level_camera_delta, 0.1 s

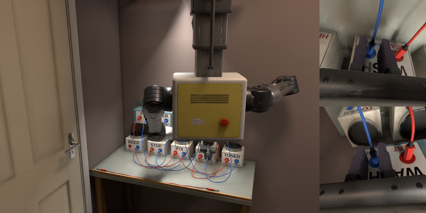R 407 568 1652, 3 99 11, -94 -1 35, 21. L 300 773 1655, 7 98 20, -94 0 35, 21. Base. Camera 838, 0 26 97, 100 1 0

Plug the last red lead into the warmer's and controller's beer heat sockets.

R498486484500500500500 L487480466500500500500 B500500500
